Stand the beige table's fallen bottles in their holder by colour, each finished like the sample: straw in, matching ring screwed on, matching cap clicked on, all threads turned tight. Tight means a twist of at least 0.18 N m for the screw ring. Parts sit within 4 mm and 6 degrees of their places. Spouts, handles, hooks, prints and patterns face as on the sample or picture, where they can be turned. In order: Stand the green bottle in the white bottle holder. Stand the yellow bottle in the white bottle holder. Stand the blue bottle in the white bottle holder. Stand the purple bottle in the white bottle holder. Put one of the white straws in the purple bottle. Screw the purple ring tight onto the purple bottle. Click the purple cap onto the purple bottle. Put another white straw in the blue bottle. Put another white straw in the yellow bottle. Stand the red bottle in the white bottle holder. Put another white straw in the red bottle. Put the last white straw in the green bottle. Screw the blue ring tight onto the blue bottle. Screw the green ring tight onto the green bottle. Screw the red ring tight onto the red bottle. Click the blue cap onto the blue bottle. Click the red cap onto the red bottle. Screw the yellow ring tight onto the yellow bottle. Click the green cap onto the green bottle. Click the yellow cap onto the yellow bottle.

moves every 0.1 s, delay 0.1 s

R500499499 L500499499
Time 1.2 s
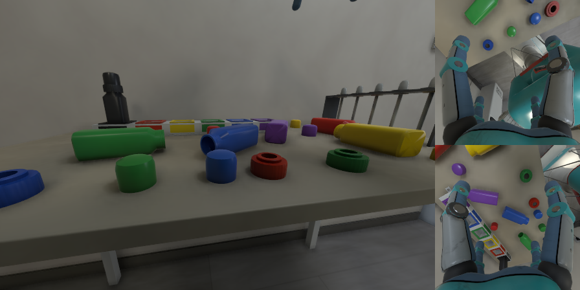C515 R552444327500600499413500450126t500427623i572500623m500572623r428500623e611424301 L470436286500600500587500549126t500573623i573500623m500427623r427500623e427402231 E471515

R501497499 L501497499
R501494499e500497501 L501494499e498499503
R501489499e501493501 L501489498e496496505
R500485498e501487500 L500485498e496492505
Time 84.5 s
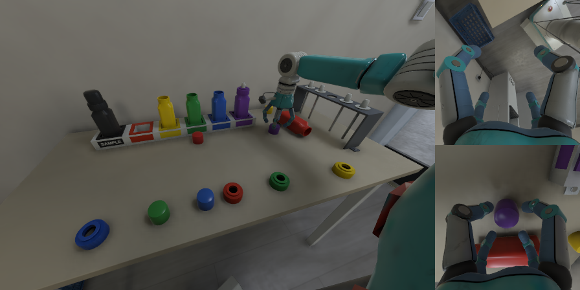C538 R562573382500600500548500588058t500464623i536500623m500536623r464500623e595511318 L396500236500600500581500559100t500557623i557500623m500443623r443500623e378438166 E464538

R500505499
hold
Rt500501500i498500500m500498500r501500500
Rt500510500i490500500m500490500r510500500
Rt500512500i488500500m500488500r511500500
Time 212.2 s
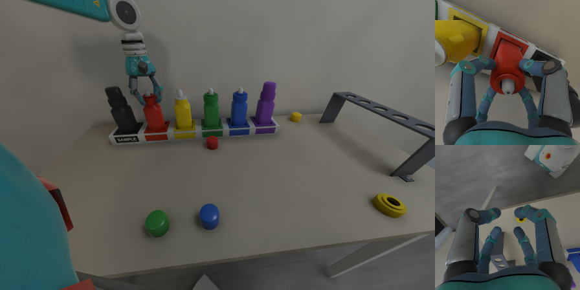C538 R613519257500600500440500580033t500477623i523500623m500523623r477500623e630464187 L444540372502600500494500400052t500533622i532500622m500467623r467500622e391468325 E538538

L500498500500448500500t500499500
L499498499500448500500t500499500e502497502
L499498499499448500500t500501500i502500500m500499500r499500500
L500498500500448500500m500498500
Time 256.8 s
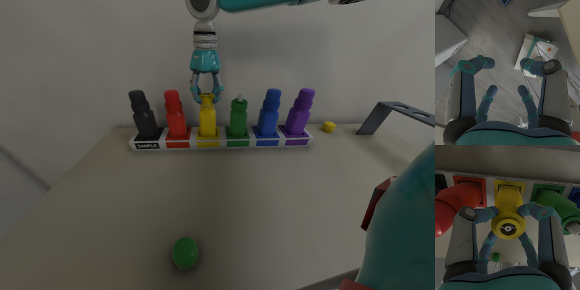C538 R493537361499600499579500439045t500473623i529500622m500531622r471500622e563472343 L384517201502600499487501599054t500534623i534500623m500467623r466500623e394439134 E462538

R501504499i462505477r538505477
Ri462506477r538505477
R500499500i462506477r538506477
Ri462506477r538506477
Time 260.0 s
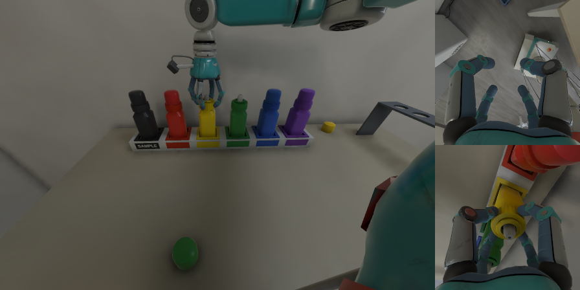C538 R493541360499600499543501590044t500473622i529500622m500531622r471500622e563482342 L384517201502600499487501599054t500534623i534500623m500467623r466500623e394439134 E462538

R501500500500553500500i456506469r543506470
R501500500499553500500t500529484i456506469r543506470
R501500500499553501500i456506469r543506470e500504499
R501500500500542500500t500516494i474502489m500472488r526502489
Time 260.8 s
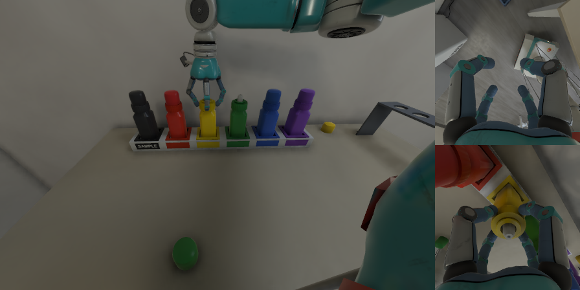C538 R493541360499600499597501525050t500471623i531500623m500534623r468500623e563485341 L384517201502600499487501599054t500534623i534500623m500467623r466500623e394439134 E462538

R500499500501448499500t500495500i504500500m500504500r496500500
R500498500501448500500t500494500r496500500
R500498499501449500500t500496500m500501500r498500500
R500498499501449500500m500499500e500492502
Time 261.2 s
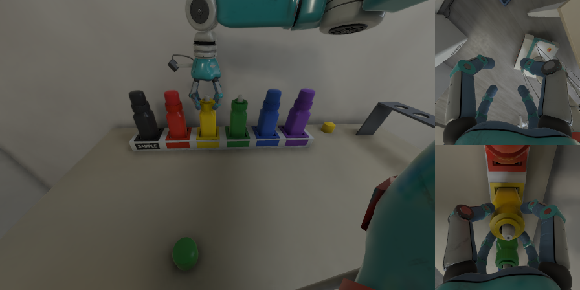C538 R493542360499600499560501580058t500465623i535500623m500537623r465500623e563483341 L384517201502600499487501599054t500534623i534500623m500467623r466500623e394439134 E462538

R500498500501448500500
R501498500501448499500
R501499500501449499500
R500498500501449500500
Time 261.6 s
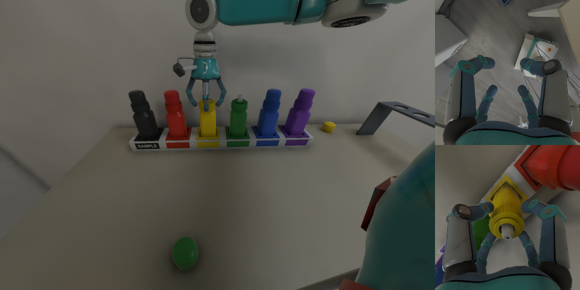C538 R493541360499600499487501599058t500465623i535500623m500536623r465500623e563481342 L384517201502600499487501599054t500534623i534500623m500467623r466500623e394439134 E462538

R500498499501448500500
R501498499501448499500
R501499500501449499500
R500499500501449500500e500494501
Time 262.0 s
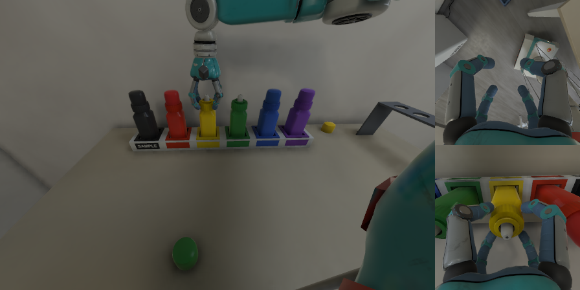C538 R493541360499600499422500562058t500465623i535500623m500536623r465500623e563480342 L384517201502600499487501599054t500534623i534500623m500467623r466500623e394439134 E462538

R500498499501448500500
R501498499501448499500
R501499500501449499500
R500498500501449500500
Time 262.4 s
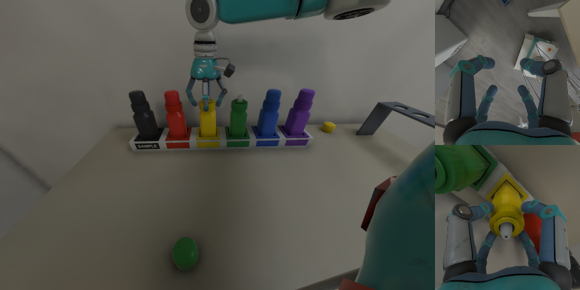C538 R493541360499600499401499490058t500465623i535500623m500536623r465500623e563478342 L384517201501600499487501599054t500534623i534500623m500467623r466500623e394439134 E462538

R500498500501449500500
R500498499501449499500
R500498499501449499500
R500499499501448500500e500495501
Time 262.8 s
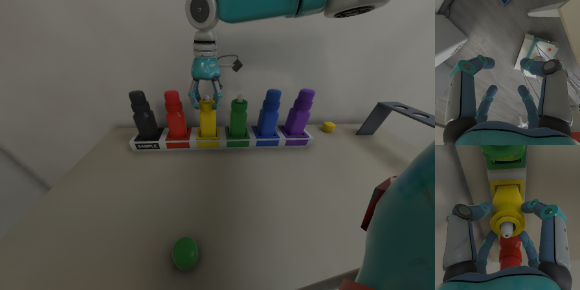C538 R493541360499600499435499424058t500465623i535500623m500536623r465500623e563477342 L384517201502600499487501599054t500534623i534500623m500467623r466500623e393439134 E462538

R501499500501448500500
R501498500501449499500
R500498499501449500500
R500499499501459500500t500505500i495500500m500492500r507500500
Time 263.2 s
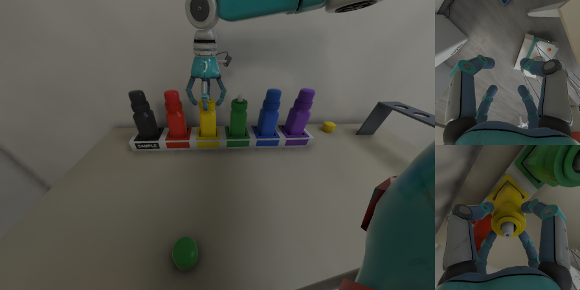C538 R493541361499600499507499400058t500465623i535500623m500536623r465500623e563475343 L384517201502600499487501599054t500534623i534500623m500467623r466500623e394439134 E462538

R501499500501479500500m500490500r510500500
R501498500501493500500t500505500m500496500r504500500
R500498499500499500500i501500500m500501500
Rt500513495i480500493m500481493r517500493
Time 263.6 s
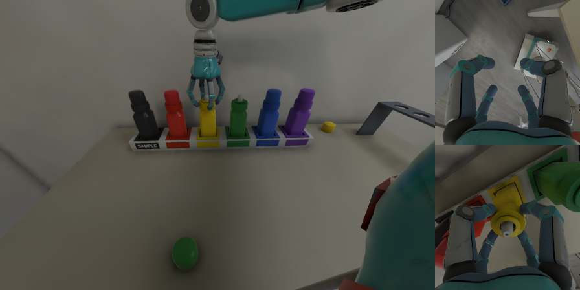C538 R493541360499600499535500406050t500469623i533500623m500532623r469500623e563475343 L384517201502600499487501599054t500534623i534500623m500467623r466500623e394439134 E462538

Rt500526488i463500481m500463480r535500481
Rt500534480i454500468m500454467r544500469
Ri455500469m500455468
Rt500532481r542500470
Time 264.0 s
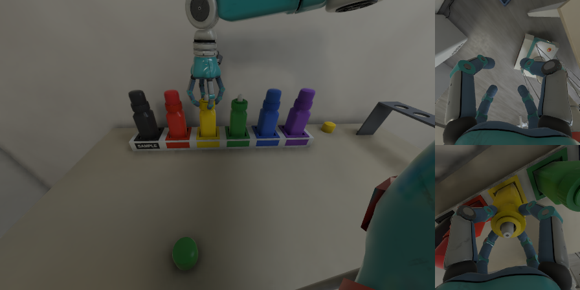C538 R493541360499600499535499406045t500471622i530500622m500529622r472500622e563475343 L384517201502600499487501599054t500534623i534500623m500467623r466500623e394439134 E462538

Ri456500470r542500471
hold
hold
R501498500500510500500
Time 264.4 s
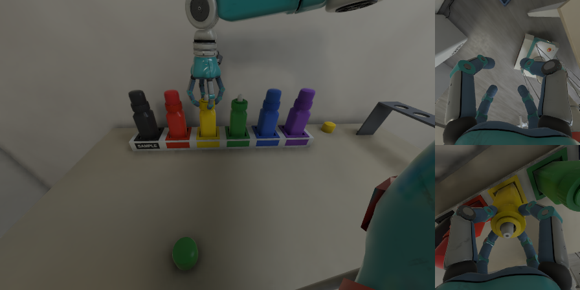C538 R493541360499600499535499406044t500471622i530500622m500529622r472500622e563475343 L384517201502600499487501599054t500534623i534500623m500467623r466500623e394439134 E462538

R501499500500529500500
R500500499499542501500
R500500499499545501500
R501500499499546501500
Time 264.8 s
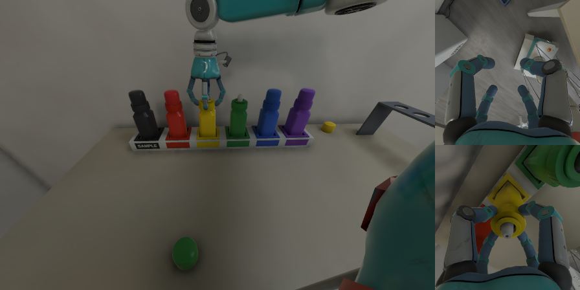C538 R493541360499600499490499400044t500471622i530500622m500529622r472500622e563476343 L384517201502600499487501599054t500534623i534500623m500467623r466500623e394439134 E462538

R500500499499547500500
R500500499499546500500
R500501499499546501500
R500500499499546501500
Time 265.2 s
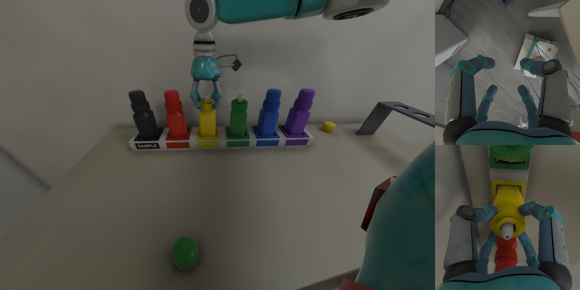C538 R493541360500600499429499430044t500471622i530500622m500529622r472500622e563478342 L384517201502600499487501599054t500534623i534500623m500467623r466500623e394439134 E462538

R500500499499546501500
R500500499499547501500
R500500499499547501500
R500500499499546501500
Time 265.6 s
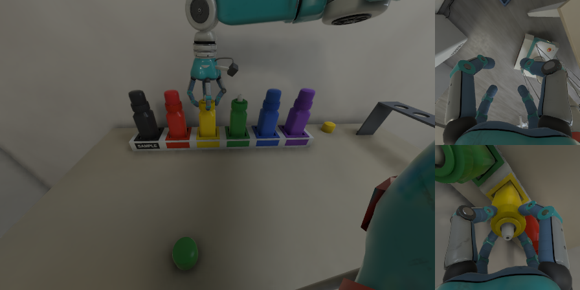C538 R493541360500600499400500492044t500471622i530500622m500529622r472500622e563480342 L384517201502600499487501599054t500534623i534500623m500467623r466500623e394439134 E462538

R500500499499546501500
R499500499499547501500
R499500499499546501500
R499500500500546502500
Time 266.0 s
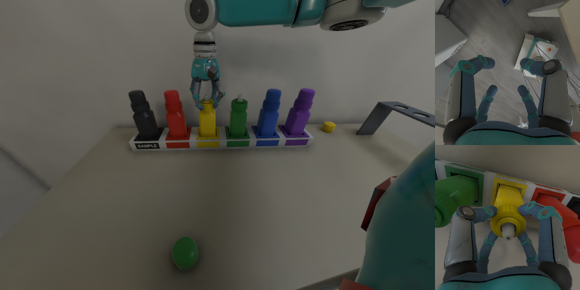C538 R493541360500600499418501558044t500472622i530500622m500529622r472500622e563482342 L384517201502600499487501599054t500534623i534500623m500467623r466500623e393439134 E462538

R500500500500546502500t500531482i456501470r542501471
R500499499499546501500i456501470r542501471
R499499499499547501500i456501470r542501471
R499499500500547501500i456501469r542501471
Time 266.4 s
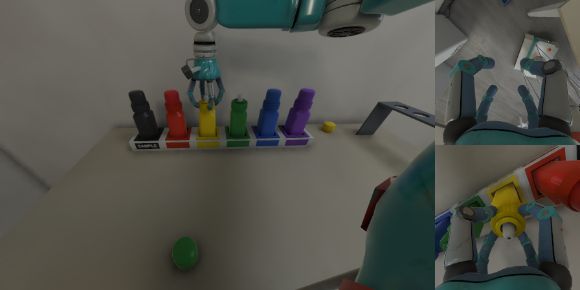C538 R493542360500600499482501598044t500472622i530500622m500529622r472500622e563485341 L384517201502600499487501599054t500534623i534500623m500467623r466500623e394439134 E462538

R500500500500546501500i456502469r542502471
R500500500500546502500i456502469r542502471
R500499500500540502500i456502469r542502471
R500499499500528501500i456502469r542502471
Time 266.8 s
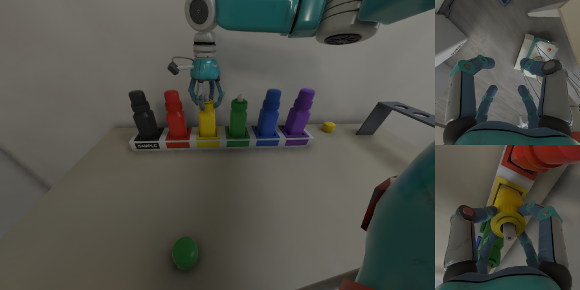C538 R493542360500600499541501591044t500472622i530500622m500529622r472500622e562487340 L384517201502600499487501599054t500534623i534500623m500467623r466500623e394439134 E462538

R500500500500520501500i456502469r542502471
R500500500500517501500i456502469r542502471
R500499500500516500500i456502469r542502471
R500499500500517500500i456502469r542502471
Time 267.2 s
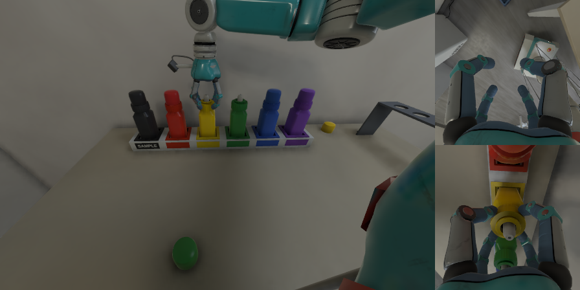C538 R493542360499600499567501575044t500472622i530500622m500529622r472500622e562489340 L384517201501600499487501599054t500534623i534500623m500467623r466500623e394439134 E462538

R500500500500517501500i456502469r542502471
R500500500501516501500i456502469r542502471
R500500499501517501500i456502469r542502471
R500500500500517501500i456502470r542502472
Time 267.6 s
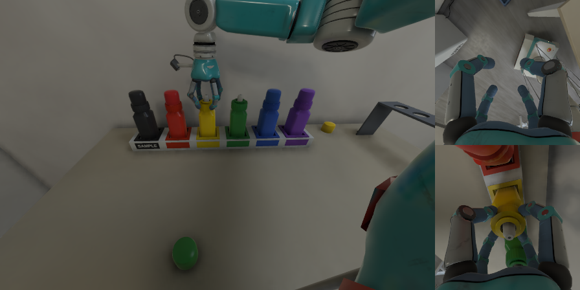C538 R493542360499600499585501553044t500472622i530500622m500529622r472500621e562491339 L384517201501600499487501599054t500534623i534500623m500467623r466500623e394439134 E462538

R500500500500517500500i456502470r542502472
R500499500500517500500i456502470r542502472
R500499500500497500500t500531483i456502470r542502472
Ri456502470r542502472
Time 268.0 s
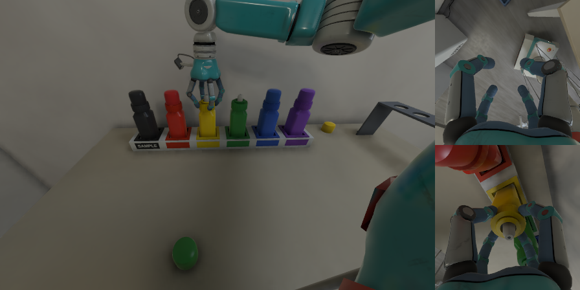C538 R493542360500600499593501537044t500472622i530500622m500529622r472500622e562492339 L384517201502600499487501599054t500534623i534500623m500467623r466500623e394439134 E462538

Ri456503469r542503471
Ri456503469r542503471
Ri456503469r542503471
Rt500524488i464502480m501463479r534502481
Rt500509497i486501496m500486495r513501496
Rt500499500i501500500m500501500r500500501
Rt500498500i502500500m500502500r498500500
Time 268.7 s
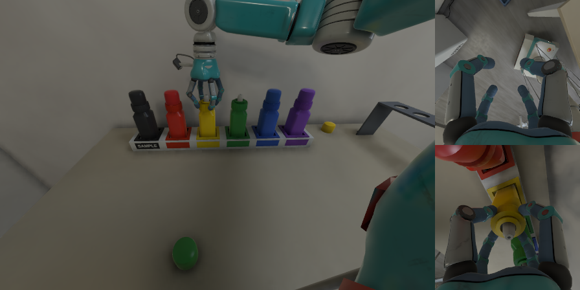C538 R493542360500600499590501544046t500471622i531500623m500530622r471500622e562491339 L384517201502600499487501599054t500534623i534500623m500467623r466500623e394439134 E462538

Rt500498500m500502500
hold
R501497499t500497500i503500500m500504500r496500500
R501489499t500496500i504500500m500504500r494500500
R500479498t500496501i504500500r494500501
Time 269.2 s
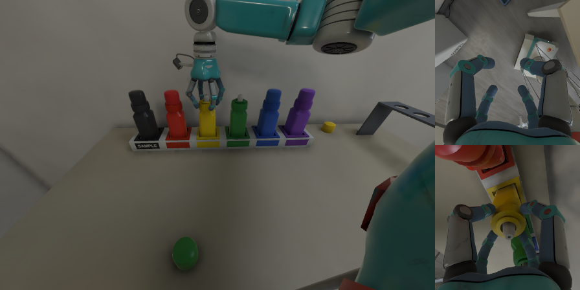C538 R493541360500600499590501544053t500467622i534500623m500534623r468500622e562491339 L384517201502600499487501599054t500534623i534500623m500467623r466500623e394439134 E462538

R499469491500495501500t500497501
R499467479500488500500t500500501i499500500m500499500r500500501
R497481461500478500500t500505499i493500499m500493499r507500499
R495500445500468500500t500501500i500500501m500500501r501500500
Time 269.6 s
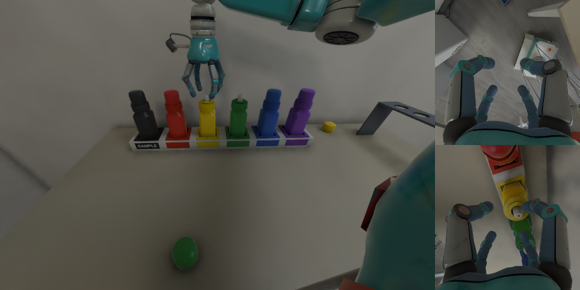C538 R493529354499600499583501555058t500464623i536500623m500536623r464500623e563487340 L384517201502600499487501599054t500534623i534500623m500467623r466500623e394439134 E462538

R495512437501464499500i500500501
R495515436501463500500m500503501e494511496
R495516436500463500500i501500500e489511496
R494516436500462500500
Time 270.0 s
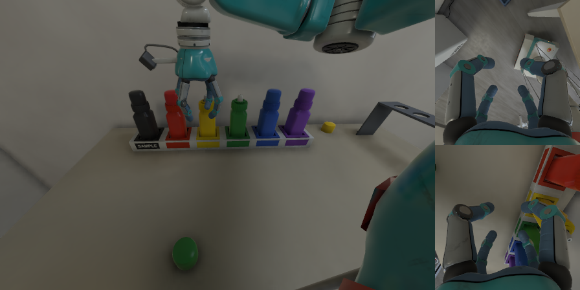C538 R490535324499600500536500593057t500465623i535500623m500535623r465500623e561492338 L384517201502600499487501599054t500534623i534500623m500467623r466500623e394439134 E462538

R494517437500462499500
R494517437500463499500
R494517437500463500500
R495517437501462500500
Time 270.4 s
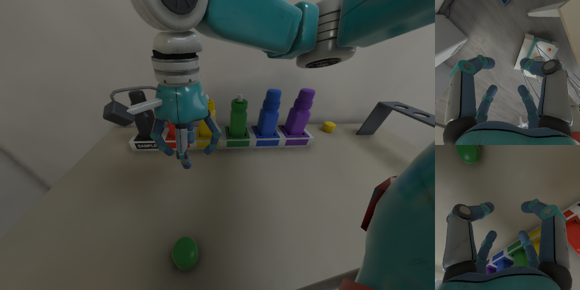C538 R488542300500600500487500599057t500465623i536500623m500535623r465500623e552497336 L384517201502600499487501599054t500534623i534500623m500467623r466500623e394439134 E462538

R496519437501462500500
R497523440500463500500
R499531459500471499500
R500536480500480500500
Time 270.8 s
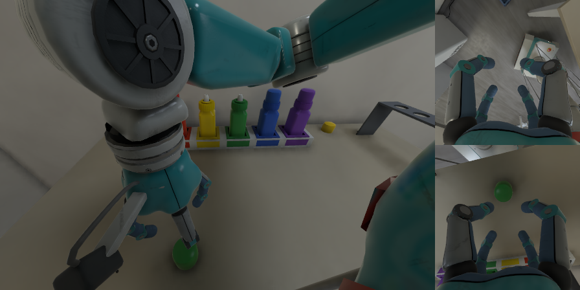C538 R487552274499600500436500577057t500465623i536500623m500535623r465500623e537504328 L384517201502600499487501599054t500534623i534500623m500467623r466500623e394439134 E462538

R501531493500490500500
R501522498500497500500
R501511500
hold
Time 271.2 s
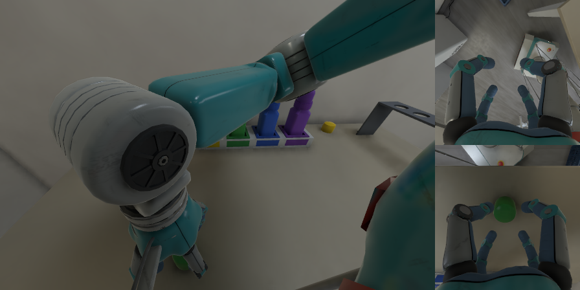C538 R487564271500600500427500568057t500465623i536500623m500535623r465500623e536510324 L384517201502600499487501599054t500534623i534500623m500467623r466500623e394439134 E462538

R500499500500500500500
R500498500
R501500500e499497502
R503508500
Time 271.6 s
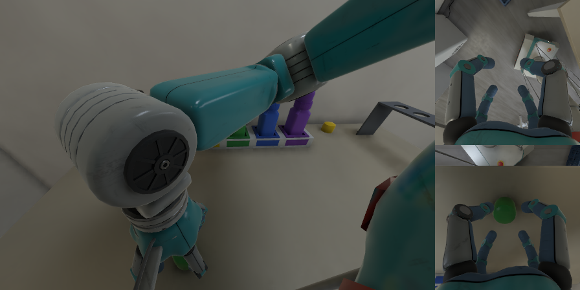C538 R487564271500600500426500568057t500465623i536500623m500535623r465500623e536510324 L384517201502600499487501599054t500534623i534500623m500467623r466500623e394439134 E462538

R505516500
R504519500
R501518500
R500510500
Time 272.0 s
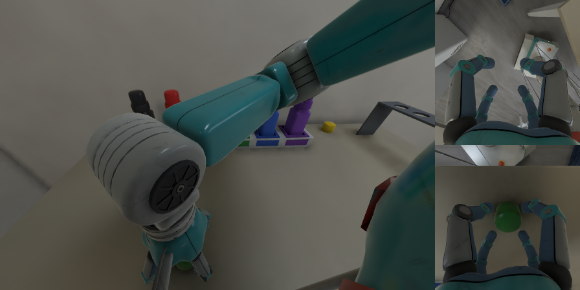C538 R488571271500600500427500568057t500465623i536500623m500535623r465500623e538511323 L384517201502600499487501599054t500534623i534500623m500467623r466500623e394439134 E462538

hold
hold
R500499499t500504500i496500500m500495500r504500500
Rt500512500i488500500m500487500r511500500
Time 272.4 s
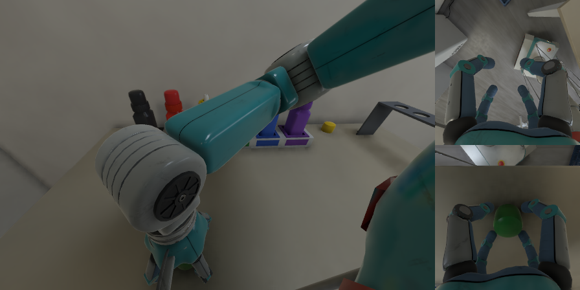C538 R488573271500600500427500568056t500465623i535500623m500535623r465500623e538512323 L384517201501600499487501599054t500534623i534500623m500467623r466500623e394439134 E462538

Rt500512500i488500500r511500500
Rt500503500i497500500m500497499r503500500
Rt500505498i492500497m500491497r508500498
Rt500511495i484500493m500482492r516500494
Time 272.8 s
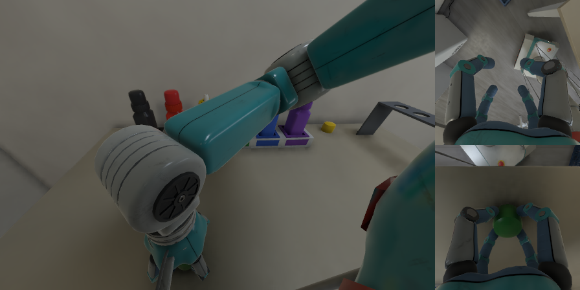C538 R488573271500600500427500568042t500473624i528500624m500528624r472500623e538512323 L384517201502600499487501599054t500534623i534500623m500467623r466500623e394439134 E462538

Rt500516493i478500490m500476489r522500490
hold
hold
R501489500t500522489i470500484m500469483r530500484
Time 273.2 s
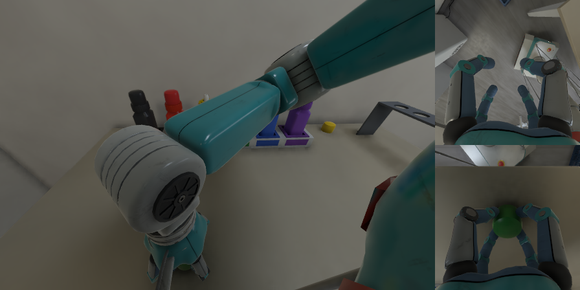C538 R488573271500600500427500568038t500474622i526500622m500526623r474500622e538512323 L384517201502600499487501599054t500534623i534500623m500467623r466500623e394439134 E462538

R501478501t500526485i465500478m500463476r535500478
R503467510r536500477
R506460521t500526485
R512461535i465500478
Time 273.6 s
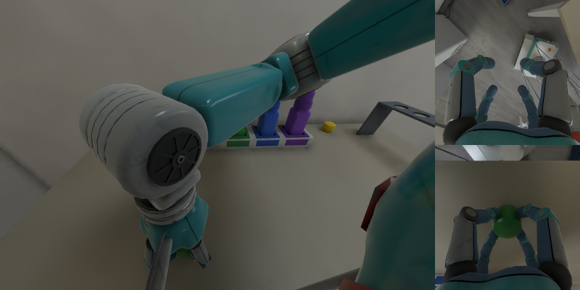C538 R489563274500600500427500568037t500475622i525500622m500525622r475500622e539509325 L384517201502600499487501599054t500534623i534500623m500467623r466500623e394439134 E462538

R516465546
R518469553
R520472555
R521474556e546463516
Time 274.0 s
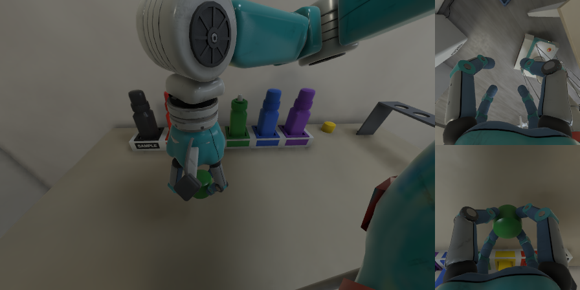C538 R496549295500600500427500568037t500475622i525500622m500525622r475500622e552496336 L384517201502600499487501599054t500534623i534500623m500467623r466500623e394439134 E462538

R521475556
R521475557
R521475556
R520475557
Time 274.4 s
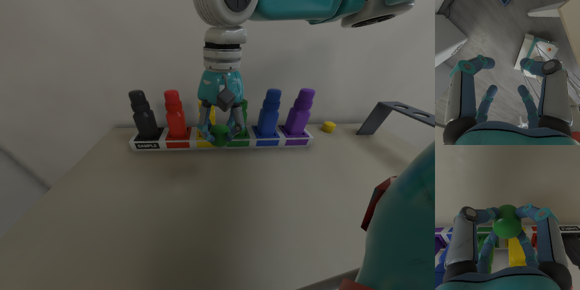C538 R506537322500600500426500568037t500475622i525500622m500525622r475500622e576477341 L384517201502600499487501599054t500534623i534500623m500467623r466500623e394439134 E462538

R520475557
R521476557
R520478556
R518484551
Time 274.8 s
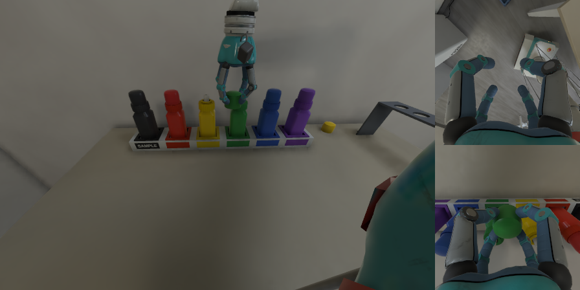C538 R513528344499600499427500568037t500475622i525500622m500525622r475500622e585470340 L384517201502600499487501599054t500534623i534500623m500467623r466500623e394439134 E462538

R516492544
R511503529
R507510515501500499500
R503507505
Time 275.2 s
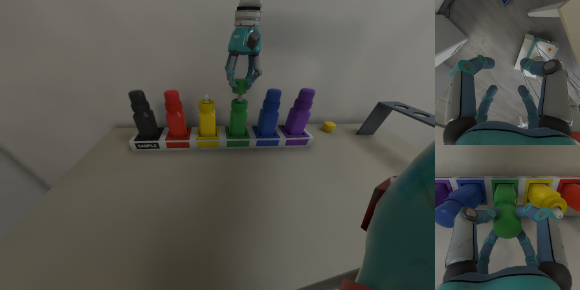C538 R519527360500600499426500568037t500475622i525500622m500525622r475500622e588467339 L384517201502600499487501599054t500534623i534500623m500467623r466500623e394439134 E462538

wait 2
R500499499
hold
R500499499
hold
